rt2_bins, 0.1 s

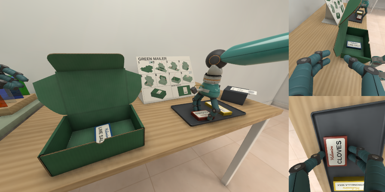R 469 -419 807, -2 -1 -100, 99 -14 -2, 60, tips 0 -40 145, 12 37 147, -12 37 146. L 565 232 986, 20 -73 -65, -97 -25 -2, 34, tips 0 26 145, 12 -25 147, -12 -25 147. Base. Head -19 24. Camera 195 -30 1062, 87 -30 -40, -33 -95 0

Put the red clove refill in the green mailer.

0 128 128 128 128 128 128 173 128 129 128 128 126 128 128 126 128 128 128 128 128 128 128 186 128 128 128 128 128 128 128 128 128 128 128 128 128 128
